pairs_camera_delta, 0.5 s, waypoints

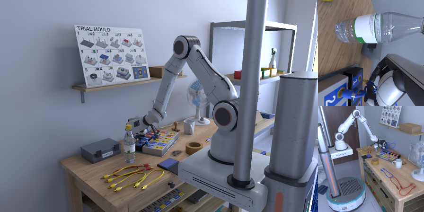R -144 198 1497, -2 47 88, -99 11 -8, 0, tips 25 51 155, 26 79 157, 9 64 89, -14 61 79, -31 59 72. Base. Camera 641, 0 -97 -25

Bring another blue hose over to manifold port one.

position x=-1 y=+5 z=+3 rotation rx=-0.1 ry=-0.3 rz=+0.7 thumb thumb_x=+5 thumb_y=+32 thumb_z=-19 index index_x=+7 index_y=-29 index_z=-20 middle middle_x=+0 middle_y=+0 middle_z=-1 ring ring_x=+0 ring_y=+1 ring_z=-1 little little_x=+1 little_y=+0 little_z=+0 | base forward=+0 left=+0 turn_left=+0.0
